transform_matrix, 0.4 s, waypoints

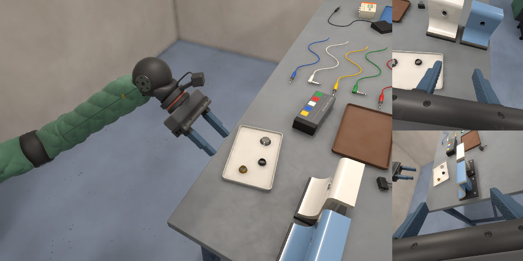R 548 -548 278, 80 36 -49, 24 -93 -29, 110. L 808 -170 185, 9 -78 -62, -99 -13 1, 55. Camera 477 -422 662, 50 48 -72, 63 -77 -7
right matrix: 0.553 0.242 0.797 0.548 -0.110 -0.927 0.358 -0.548 0.826 -0.286 -0.486 0.278; gripper: 0.110
left matrix: 0.094 -0.991 0.095 0.808 -0.614 -0.132 -0.778 -0.170 0.784 0.015 -0.620 0.185; gripper: 0.055

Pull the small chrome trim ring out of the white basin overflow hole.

right matrix: 0.552 0.243 0.798 0.548 -0.109 -0.927 0.358 -0.548 0.827 -0.285 -0.485 0.278
left matrix: 0.082 -0.992 0.097 0.863 -0.620 -0.126 -0.774 -0.274 0.780 0.003 -0.625 0.146; gripper: 0.043
